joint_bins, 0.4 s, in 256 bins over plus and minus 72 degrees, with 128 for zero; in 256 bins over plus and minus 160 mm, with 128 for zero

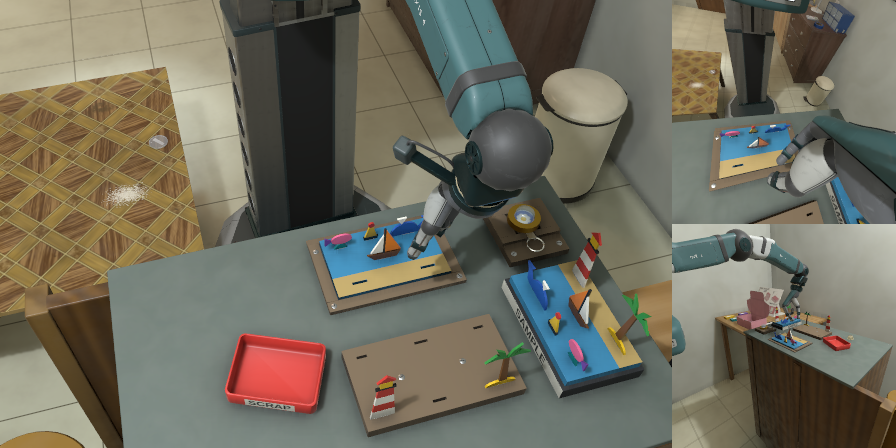R joints 2 67 43 92 -130, 653 -61 1042, 4 -46 -89, -68 64 -36, 6, tips 15 31 125, 15 61 126, 6 44 74. Torso joints 771. Base. Camera 1121 -341 1717, -60 22 -77, 34 94 0

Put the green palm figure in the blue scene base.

127 123 132 99 192 16 128 128 128 128 128 128 128 128 128 128 128 128 128
